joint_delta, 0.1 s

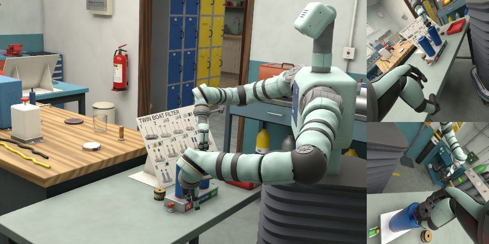R joints 54 46 -50 109 112 -82 -9, 392 -60 203, 0 0 -100, -11 99 0, 31, tips 13 16 105, 18 61 105, 4 60 105. L joints 15 77 -24 102 129 -70 -27, 378 340 148, -16 -10 -98, -50 87 -1, 21, tips 14 -16 90, 14 -63 92, 5 -36 62. Torso joints 325. Base. Camera 243 1534 722, 14 -96 -26, -99 -15 4

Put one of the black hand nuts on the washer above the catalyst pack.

R475524499584316556766485t503532489i499479494m500488496 L501502501501502499502501t500500500i500500500m500500500 T498 B500500500
